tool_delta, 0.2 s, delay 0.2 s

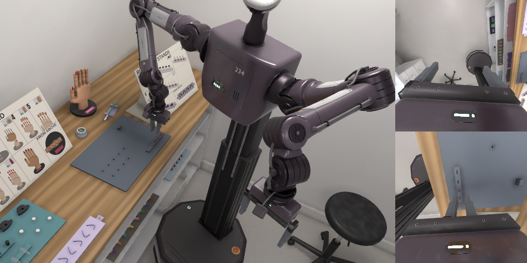R -19 1133 1244, 0 100 0, -91 0 42, 18. L 276 739 511, 0 100 0, -72 0 70, 110. Base. Camera 2064, 10 66 74, 99 -15 0

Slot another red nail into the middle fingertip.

R500491520500501499500 L500500500 B500500500
